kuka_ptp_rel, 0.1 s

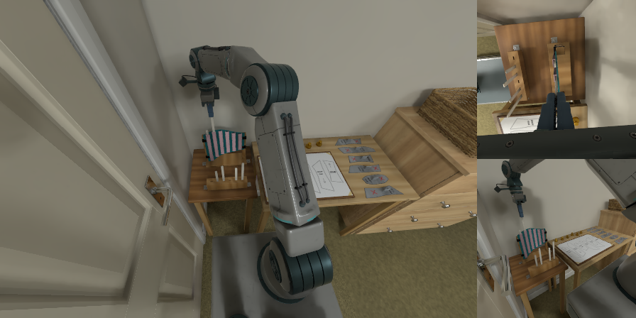R joints -9 41 21 66 -14 75 -61, 639 214 315, 0 -1 -100, 100 0 0, 2. Torso joints 517. Camera -1 144 783, 63 -5 -78, -8 -100 0

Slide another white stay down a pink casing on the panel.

PTP_REL {A1 0.09, A2 0.73, A3 -0.25, A4 1.84, A5 -0.27, A6 -2.54, A7 0.27}
GRIP(0.0)
